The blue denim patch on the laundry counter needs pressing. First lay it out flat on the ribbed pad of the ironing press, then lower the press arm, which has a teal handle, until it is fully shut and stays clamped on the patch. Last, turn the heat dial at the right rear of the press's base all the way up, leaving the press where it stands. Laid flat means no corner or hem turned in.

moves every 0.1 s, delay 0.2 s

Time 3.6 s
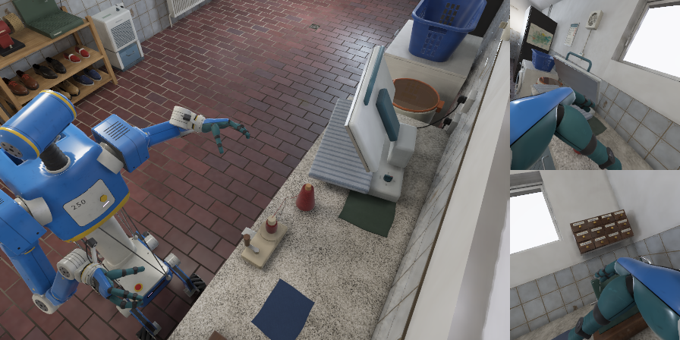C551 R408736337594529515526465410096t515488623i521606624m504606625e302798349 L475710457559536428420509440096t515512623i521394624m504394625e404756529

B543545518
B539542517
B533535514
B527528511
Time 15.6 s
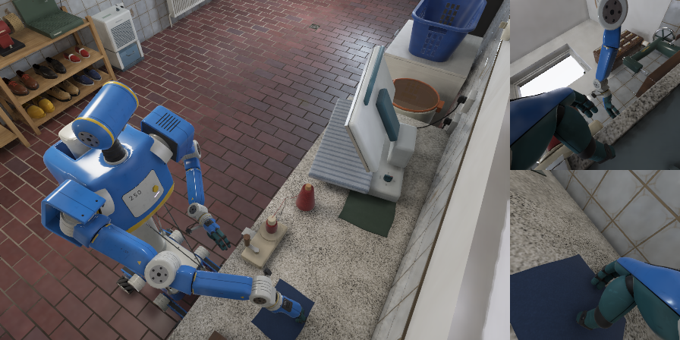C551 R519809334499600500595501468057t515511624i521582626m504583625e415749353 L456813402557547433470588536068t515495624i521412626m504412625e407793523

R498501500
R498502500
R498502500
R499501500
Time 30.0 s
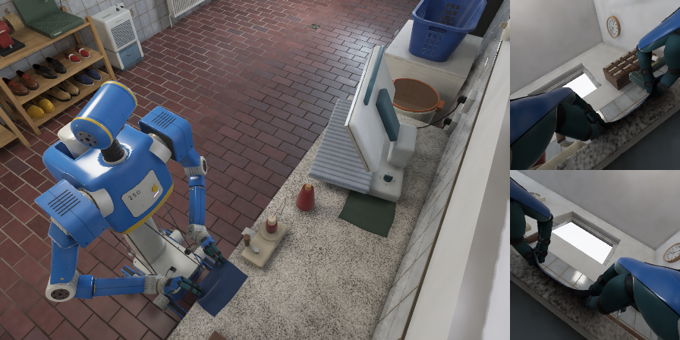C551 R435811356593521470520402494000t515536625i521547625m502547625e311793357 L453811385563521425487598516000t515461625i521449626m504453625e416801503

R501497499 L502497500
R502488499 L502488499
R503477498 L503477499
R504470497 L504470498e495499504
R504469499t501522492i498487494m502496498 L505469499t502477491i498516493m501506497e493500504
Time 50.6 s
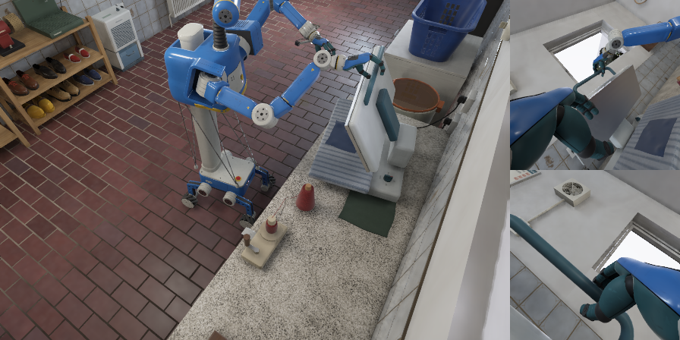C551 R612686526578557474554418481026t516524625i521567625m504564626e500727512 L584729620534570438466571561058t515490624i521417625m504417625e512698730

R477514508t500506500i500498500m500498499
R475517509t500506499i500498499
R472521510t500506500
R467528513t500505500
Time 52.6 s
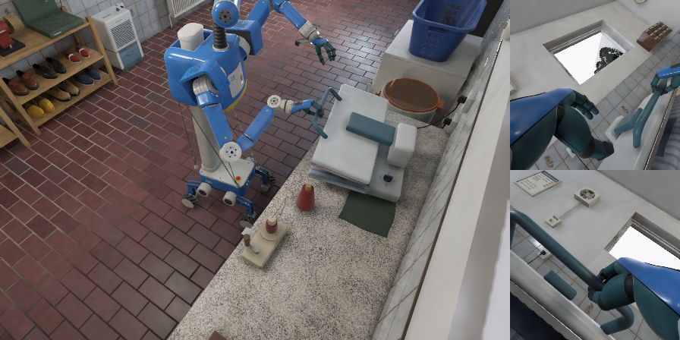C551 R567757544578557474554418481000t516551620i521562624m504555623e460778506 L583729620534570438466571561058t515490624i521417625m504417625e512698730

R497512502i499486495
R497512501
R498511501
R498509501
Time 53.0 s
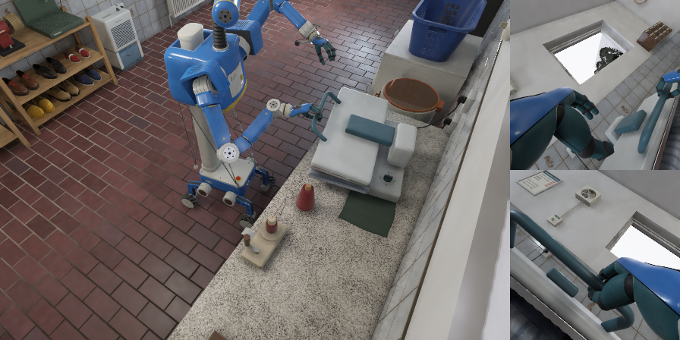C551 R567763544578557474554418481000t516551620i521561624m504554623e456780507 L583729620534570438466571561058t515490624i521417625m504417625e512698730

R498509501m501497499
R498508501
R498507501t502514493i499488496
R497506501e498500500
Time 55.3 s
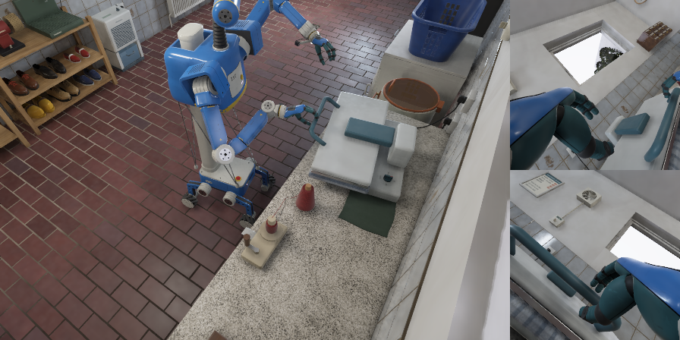C551 R559764547578557474554418481041t515519624i521576625m505574625e451783508 L583729620534570438466571561058t515490624i521417625m504417625e512698730

R518466472e514477484
R530485467e511482488
R538504467e509489495
R542515469e510495500
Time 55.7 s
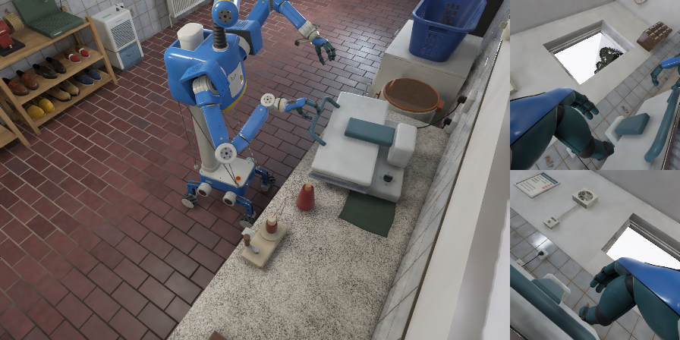C551 R561750540578557474554418481041t515519624i521575625m504575625e455775501 L583729620534570438466571561058t515490624i521417625m504417625e512698730

R540516472500500500500e513495502
R534514477500497504500
R527511483501494507500
R521508486502490511500
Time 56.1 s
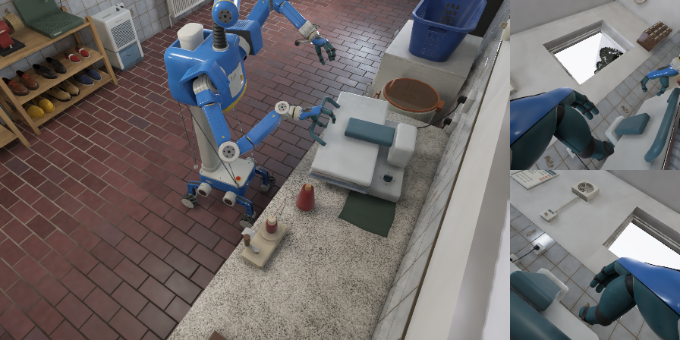C551 R578754527577558474555418481041t515519624i521575625m504575625e460771500 L583729620534570438466571561058t515490624i521417625m504417625e512698730

R518507488502488514500
R516504489502488515500
R516505491502488516500
R515505492502487516500
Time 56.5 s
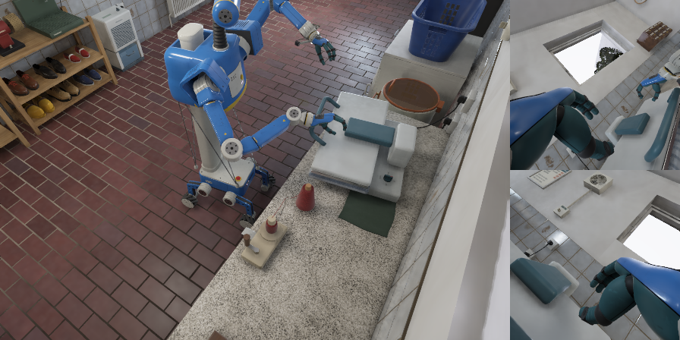C551 R588759521571569483568427487041t515519624i521575625m504575625e464761495 L583729620534570438466571561058t515490624i521417625m504417625e512698730

R515505492502487516500
R514505492502488516500
R513504493502489514500
R508500495502493509500e515472502
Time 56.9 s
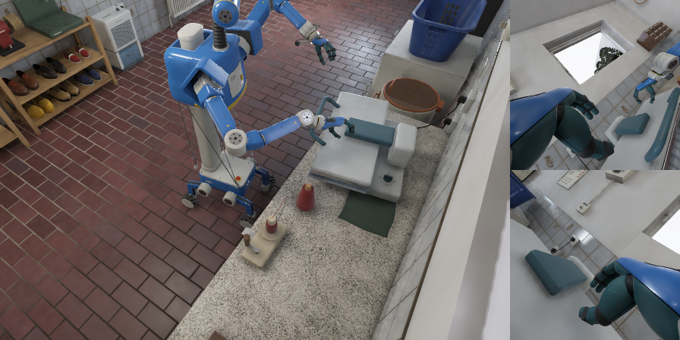C551 R595762518555583496583445499041t515519624i521575625m504575625e470743490 L584729620534570438466571561058t515490624i521417625m504417625e512698730

Re506487501
hold
hold
hold
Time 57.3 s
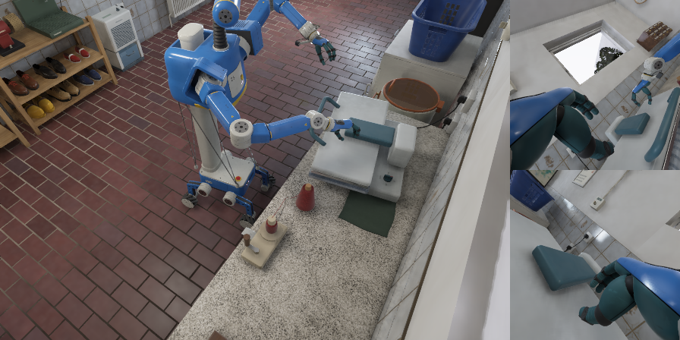C551 R598764516543590503590457507041t515519624i521575625m504575625e475732490 L584729620534570438466571561058t515490624i521417625m504417625e512698730

hold
hold
R499499501
R499499501
hold
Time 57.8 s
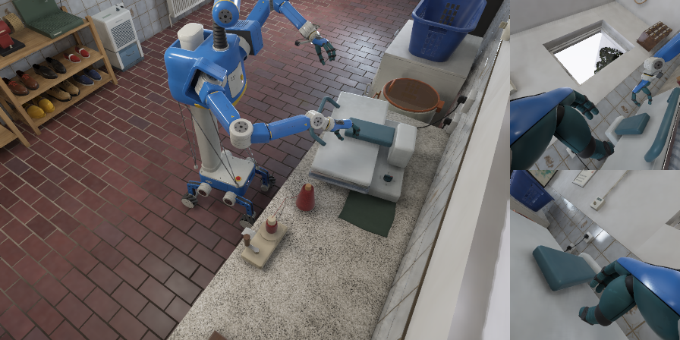C551 R598764517543590503590457507041t515519624i521575625m504575625e475732490 L584729620534570438466571561058t515490624i521417625m504417625e512698730

hold
Ri500501500
Rt515505501i501511500m500505501
Rt541527493i502532496m500521503
Rt551548477i504553483m500554495
Rt535563461i504550477m501560486
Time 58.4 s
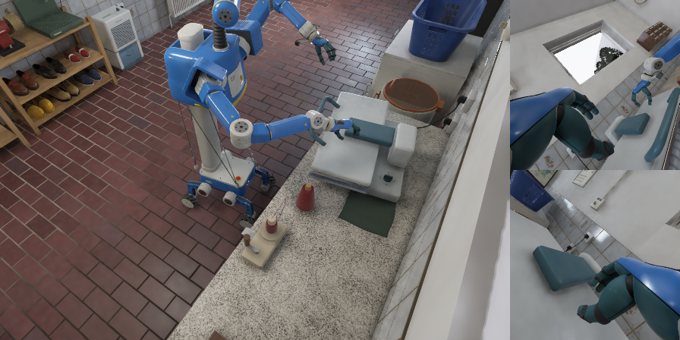C551 R598764517543590503590457507044t524521625i521582625m504578626e475732490 L584729620534570438466571561058t515490624i521417625m504417625e512698730

Rt500563455m501546480
Rt487540471m501522485
Rt491515489i501507493m500510491
Rt500497503i497494506m500499500
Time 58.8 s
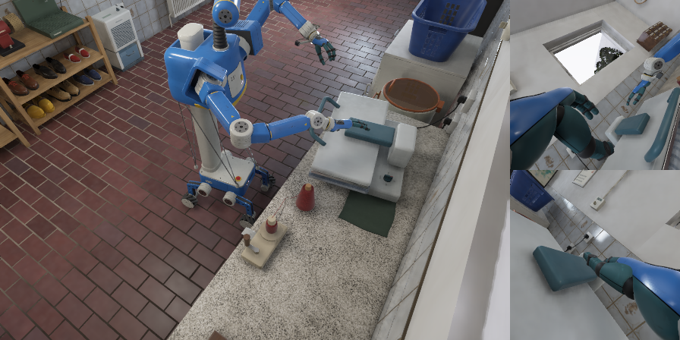C551 R598764517543590503590457507031t568594580i526637604m504643612e475732490 L583729620534570438466571561058t515490624i521417625m504417625e512698730

Rt498485510i491465523m499462517
Rt487473513i491430527m500414505
Rt474462507i495426515m502408469
Rt466460495i500445501m502440450
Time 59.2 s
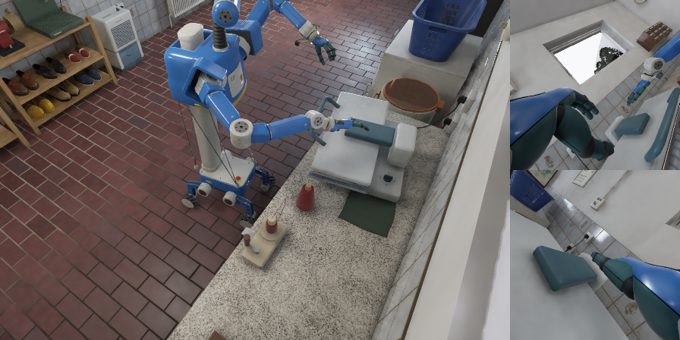C551 R598764517543590503590457507014t559592584i519619618m504623621e475732490 L583729620534570438466571561058t515490624i521417625m504417625e512698730

Rt476471492i501473496m502480463
Ri501489497
Rt494493498i500496499m500500496
Rt497496498i500498500 B501500500
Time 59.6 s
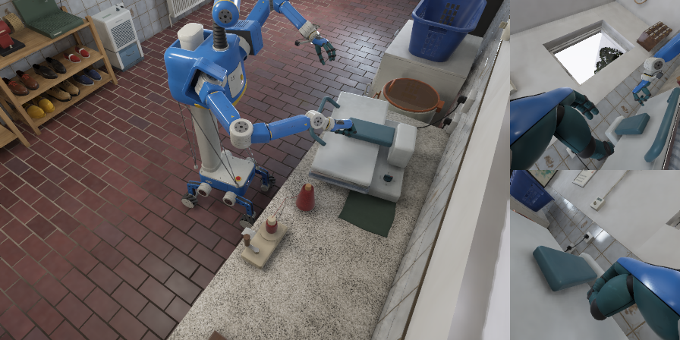C551 R598764517543590503590456507000t526549583i517552626m506544577e475732490 L583729620534570438466571561058t515490624i521417625m504417625e512698730

Ri500498500m500500499 B507499498
R499499500t499499499 B520498495
B534496491
B546495488
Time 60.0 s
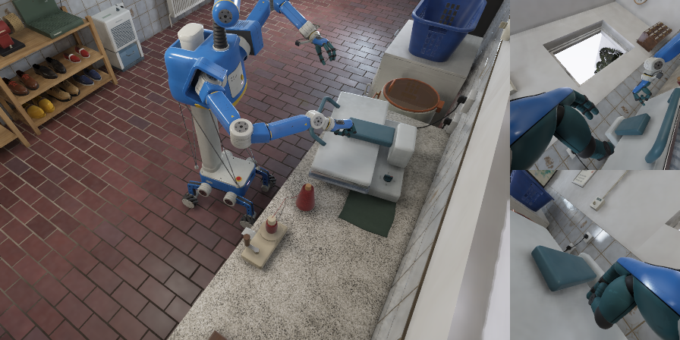C551 R599763516544590502590456507000t522544580i517548625m506544574e476732490 L584729619534570437466571561058t515490624i521417625m504417625e513698729

B556494485
B562493484
B563492484
B561493484
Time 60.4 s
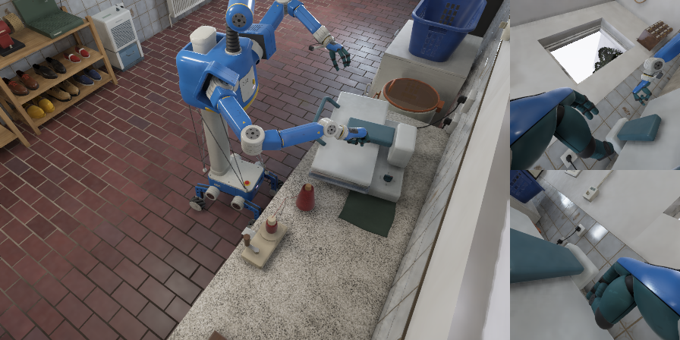C551 R613764500543590501590457504000t521544580i517548624m506544574e488732480 L603729603532570436468571563058t515490624i521417625m504417625e532698718

B554494486
B545495488
B532496491
B518498495
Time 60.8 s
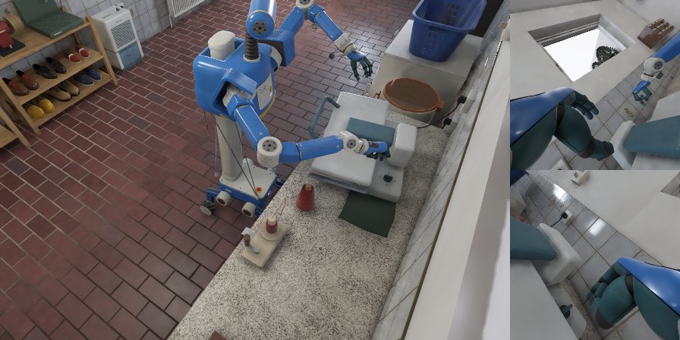C551 R629765479543590499590457500000t521544580i517548624m506544574e503732465 L623729583529571435471571564058t515490624i521417625m504417625e558698701

hold
hold
hold
hold
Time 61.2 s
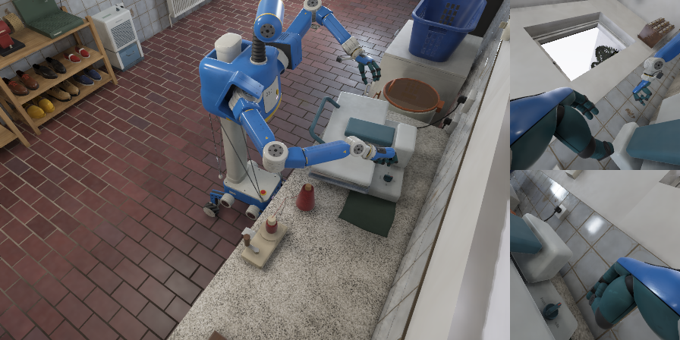C551 R633764473543590499590457498000t521544580i517548624m506544574e508732459 L629729577528571435472571565058t515490624i521417625m504417625e567697694

hold
hold
hold
hold
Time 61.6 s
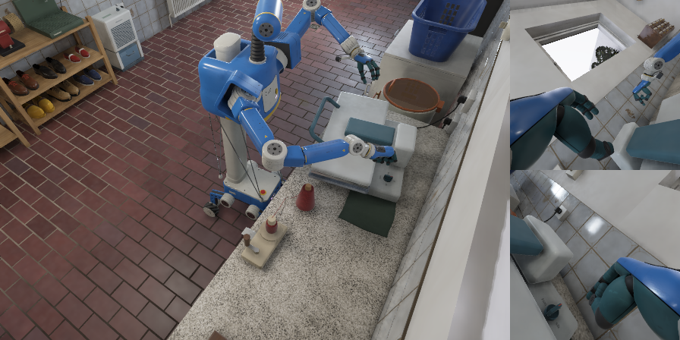C551 R633764474543590499590457498000t521544580i517548624m506544574e508732459 L628729578528570435472571564058t515490624i521417625m504417625e567698694

R503510501500497506500
R510523500500494513500
R515531500499493517500
R516531501499492517500
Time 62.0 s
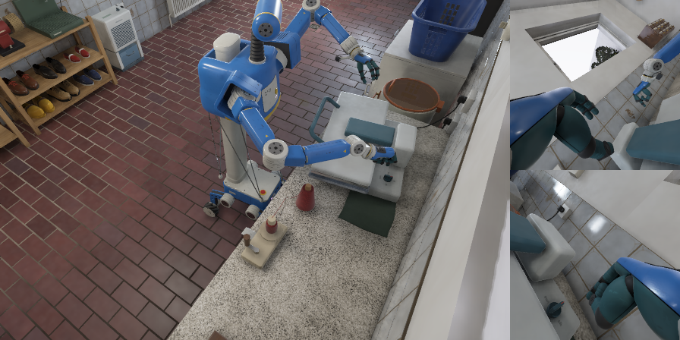C551 R634767474539592500592461501000t521544580i517548624m506544574e509732460 L628729578528570435472571564058t515490624i521417625m504417625e567698694

R512528502499493514500
R507525502500495510500
R502522501500497506500
R500521500500499502500
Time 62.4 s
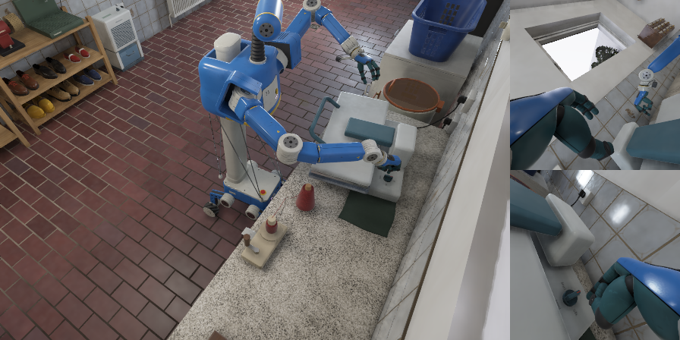C551 R639780475517598502598483511000t521544580i517548624m506544574e523732468 L628729578528570435472571564058t515490624i521417625m504417625e567698694

R499520500
R498518501
R498510506
R497505511
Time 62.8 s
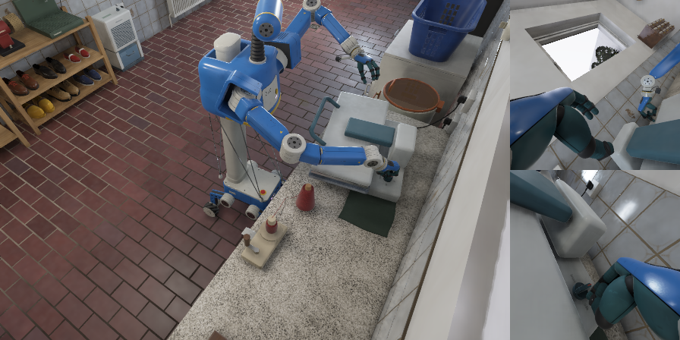C551 R640789475514599502598486513000t521544580i517548624m506544574e527736472 L628729578528570435472571564058t515490624i521417625m504417625e567698694

R499499514e500495500
R501498514e504497503
R505498513e508500507
R508499511e511501510
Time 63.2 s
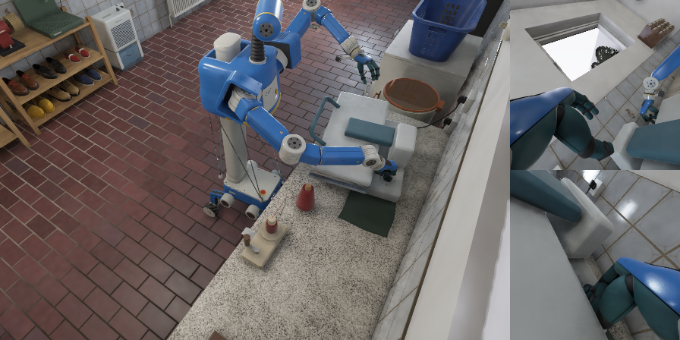C551 R640792479514599502598486512000t521544580i517547624m506544574e527737472 L628729578528570435472571564058t515490624i521417625m504417625e567698694

R511499506
R513498503
R513498498i500503501
R511498494
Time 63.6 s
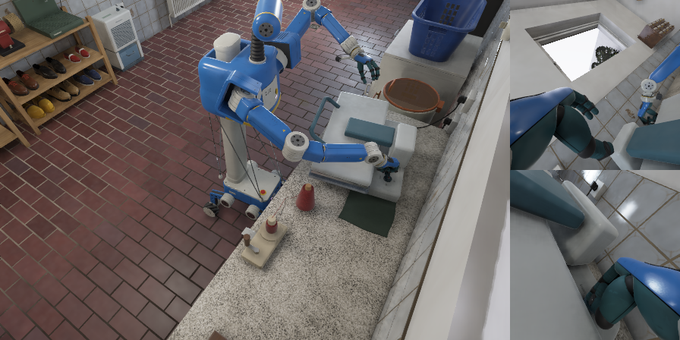C551 R643792483514599502598486513000t521544580i518545624m506544574e530737475 L628729578528570435472571564058t515490624i521417625m504417625e567698694

R509499490i499503501
R506498488
R501498486i499502501
R497499486
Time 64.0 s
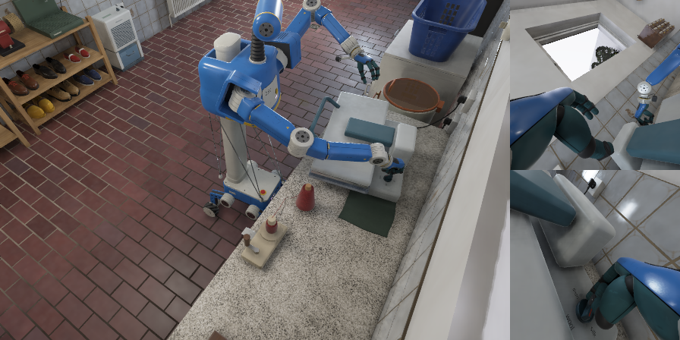C551 R648792481514599502598486513000t521544580i517547624m506544574e536737482 L628729578528570435472571564058t515490624i521417625m504417625e567698694

R493499486
R491499489
R490498492i500499500
R490498495
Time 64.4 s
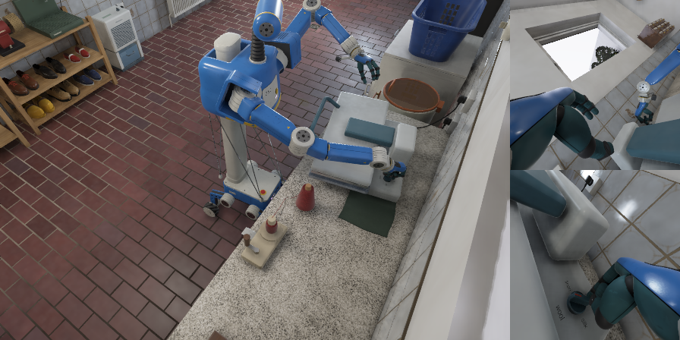C551 R648792475514599502598486512000t521544580i517549625m506544574e537738483 L628729578528570435472571564058t515490624i521417625m504417625e567698694

R490499497i500498499
R490499498
R493498499
Ri500501500
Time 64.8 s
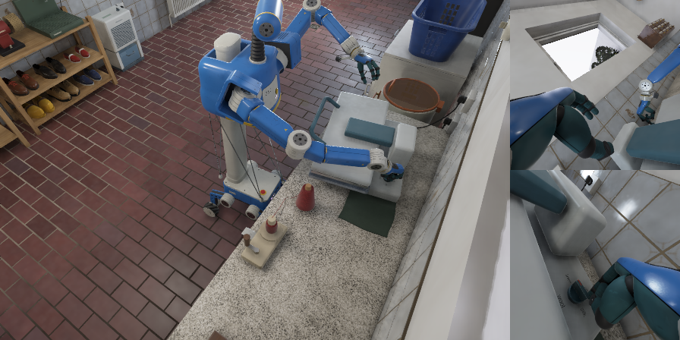C551 R645792473514599502598486512000t521544580i517549625m506544574e533738479 L628729578528570435472571564058t515490624i521417625m504417625e567698694

R501495500i500501500
R504491500
R504483501i501495499
R501477500i500498500
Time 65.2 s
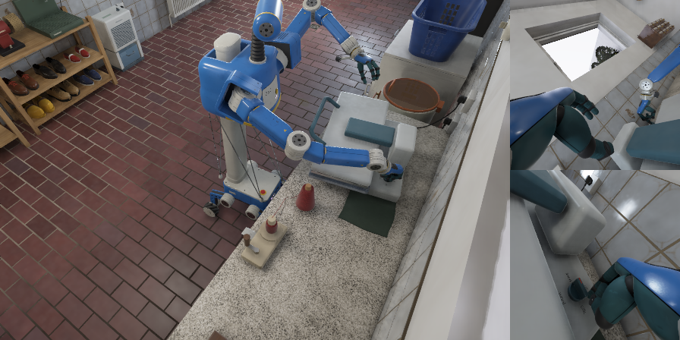C551 R645791473514599502598486512000t521544580i517551625m506544574e532738478 L628729578528570435472571564058t515490624i521417625m504417625e567698694

R498472500i500497499
R494469500
R487468500500502496500e479484478
R479467500500505491500
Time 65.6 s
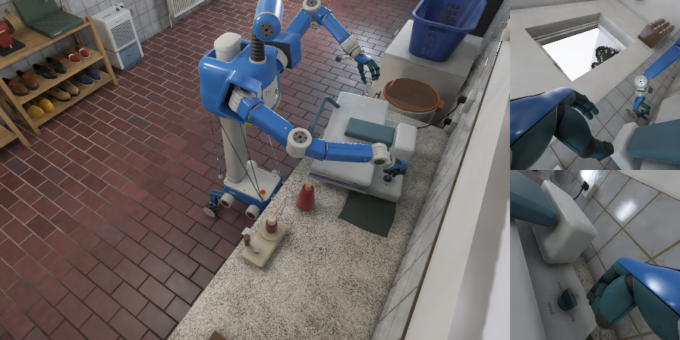C551 R645782473514599502598486512000t521544580i517548624m506544574e533734478 L628729578528570435472571564058t515490624i521417625m504417625e567698694

R470468501501506489500
R467469503502505488500
R471475503502504490500
R479481503501503493500
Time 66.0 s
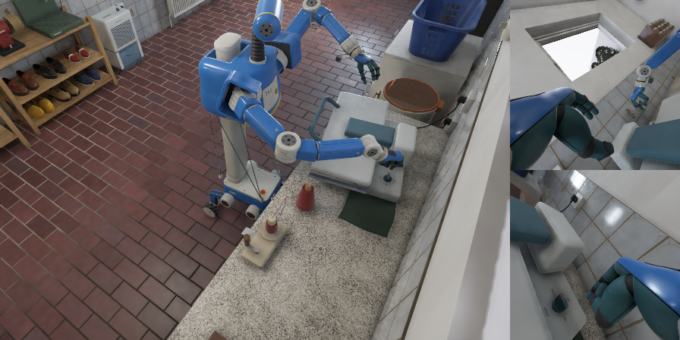C551 R637769473526597501596474506000t521544580i517547624m506544574e521728466 L628729578528570435472571564058t515490624i521417625m504417625e567698694

R489490502
R496496501500501499500
hold
hold
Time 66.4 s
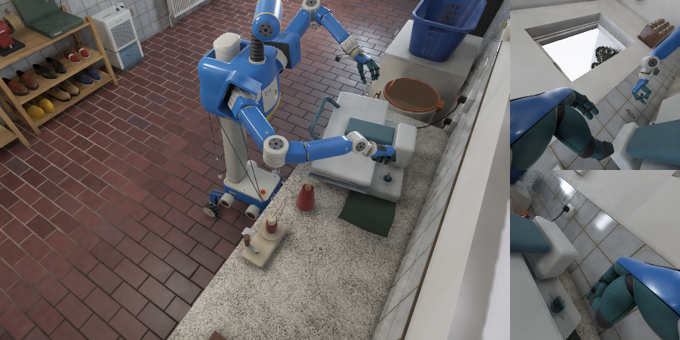C551 R630763474534594500594466502000t521544580i517547624m506544574e509726459 L628729578528570435472571564058t515490624i521417625m504417625e567698694

hold
hold
hold
R499498500
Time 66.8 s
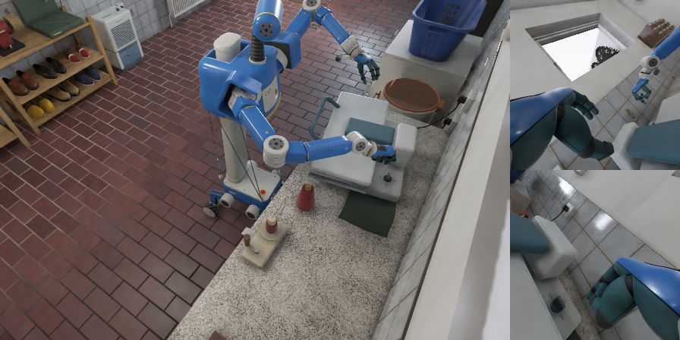C551 R631763474534594500594466502000t521544580i517547624m506544574e509726459 L628729578528570435472571564058t515490624i521417625m504417625e567698694

hold
hold
hold
R491488503
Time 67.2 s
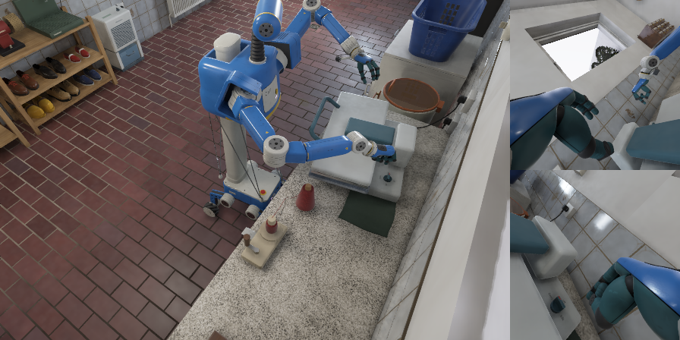C551 R631763474534594500594466502000t521544580i517547624m506544574e509726459 L628729578528570435472571564058t515490624i521417625m504417625e567698694

R482477506
R474468509
R469467510500500499500
R466469510500502494500e468485489
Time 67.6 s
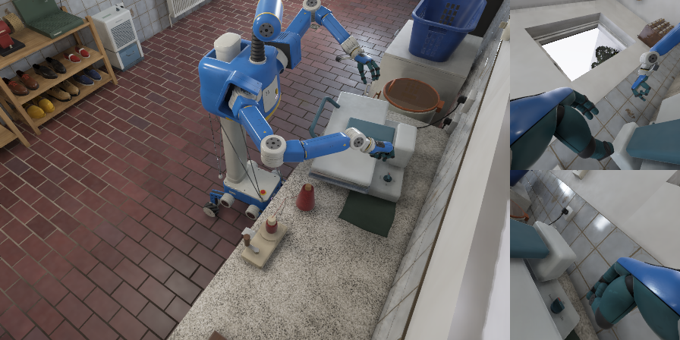C551 R627757476534594500594466502000t521544580i517548624m506544574e506724458 L628729578528570435472571564058t515490624i521417625m504417625e567698694

R466474508500504489500
R464476508499506485500
R461476509499506484500
R459476510499506483500
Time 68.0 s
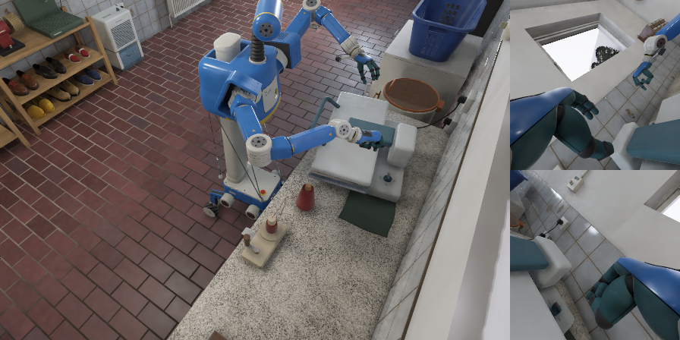C551 R614745479544590498590456498000t521544580i517548624m506544574e494718454 L628729578528570435472571564058t515490624i521417625m504417625e567698694

R458475509499506483500
R459476509499506483500
R461477508499506484500
R468481507499505487500
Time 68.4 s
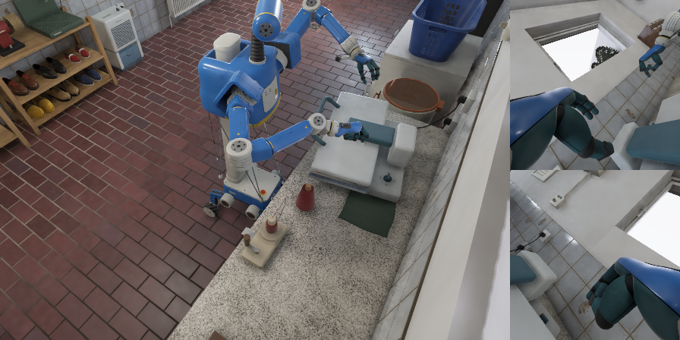C551 R598735483564577492576436492000t521544580i517548624m506544574e476721451 L628729578528570435472571564058t515490624i521417625m504417625e567698694

R477485506499504490500
R487492503
hold
hold
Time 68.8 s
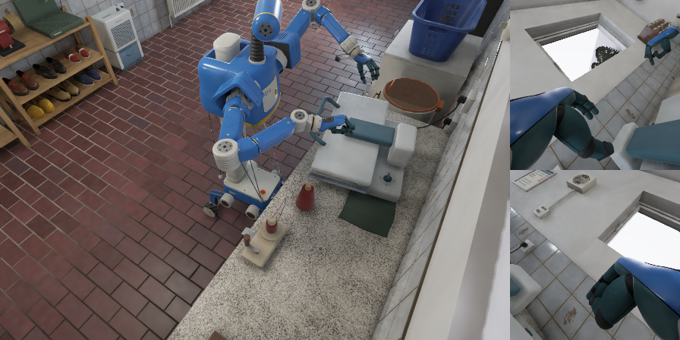C551 R587728486575564486563423488000t521544580i517548624m506544574e463723452 L628729578528570435472571564058t515490624i521417625m504417625e567698694

R500499500
hold
Rt500500502i500503501m500500501
Rt499498518i499518504m500501512
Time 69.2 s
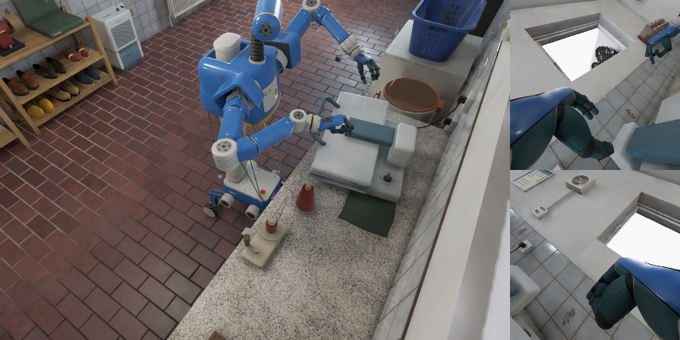C551 R587728485575564486563423488000t521544580i517548624m506544574e462723452 L628729578528570435472571564058t515490624i521417625m504417625e567698694

Rt497481538i500538504m499509532
Rt495458540i502548500m498538546
Rt495448524i505537497m498559536
Rt497463507i504522496m499551517
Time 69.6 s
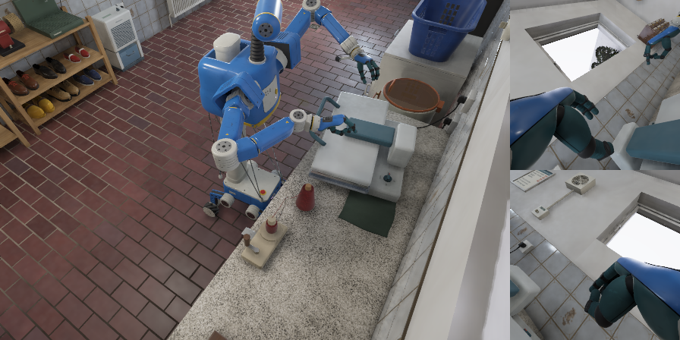C551 R587728485575564486563424488011t519536609i516575629m505547598e462723452 L628729578528570435472571564058t515490624i521417625m504417625e567698694

Rt499482498m500525501
Rt500493498m500510499
hold
hold
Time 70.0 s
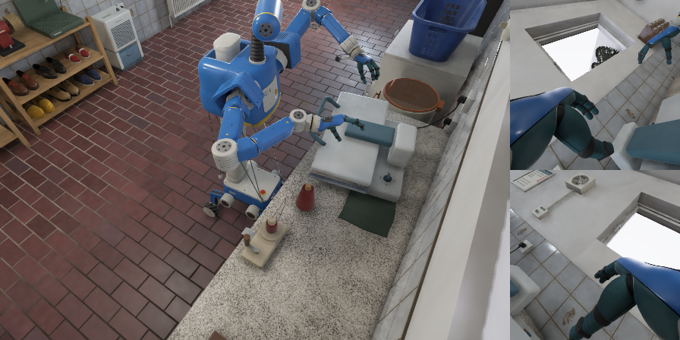C551 R587728485575564486563424488096t515490624i521603625m504603625e462723452 L628729578528570435472571564058t515490624i521417625m504417625e567698694

hold
hold
hold
hold
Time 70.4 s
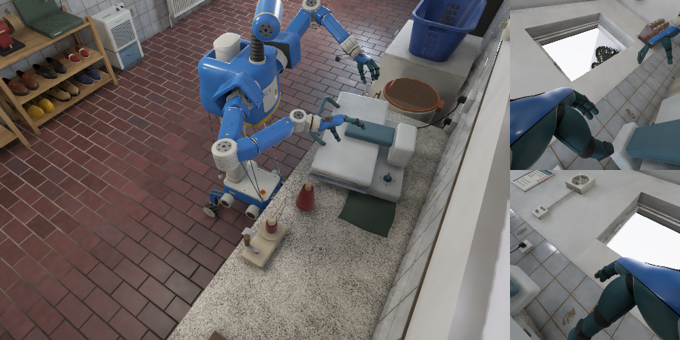C551 R587728485575564486563424488096t515488623i521604625m504606625e462723452 L628729578528570435472571564058t515490624i521417625m504417625e567698694

hold
hold
hold
hold
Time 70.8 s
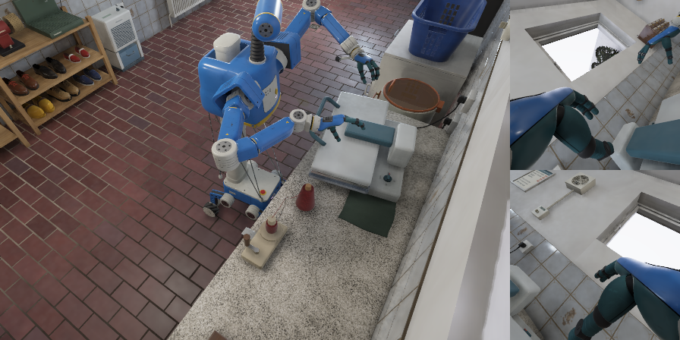C551 R587728485575564486563424488096t515488623i521604625m504606625e462723452 L628729578528570435472571564058t515490624i521417625m504417625e567698694

hold
hold
hold
hold
